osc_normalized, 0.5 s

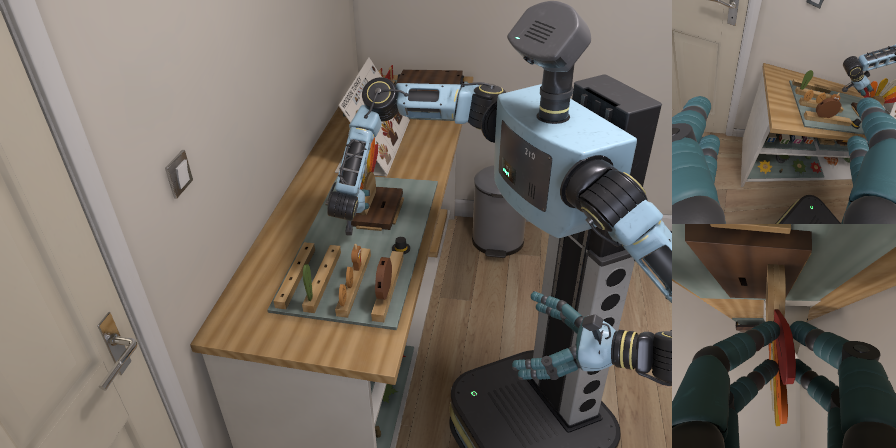R 394 -405 144, -39 -79 -48, 90 -44 0, 7, tips 19 -11 131, 19 12 131, -19 10 131, -19 -13 130. L 340 395 321, 63 -74 -23, -66 -67 35, 112, tips 19 66 131, 19 -66 131, -19 -66 131, -19 66 131. Base. Camera 824 1017 1125, -20 -79 -58, -94 32 -10

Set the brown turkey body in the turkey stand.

[0.125, 0.214, 0.181, 0.080, -0.092, 0.014, 0.27, 0.000, -0.095, -0.001, 0.000, 0.080, 0.001, 0.000, 0.094, 0.006, 0.000, -0.074, 0.007, 0.000, -0.002, 0.001, 0.000, 0.000, 0.000, -1.00, 0.000, 0.000, 0.000, 0.000, 0.000, 0.000, 0.000, 0.000, 0.000, 0.000, 0.000, 0.000, 0.000, 0.000, 0.000]
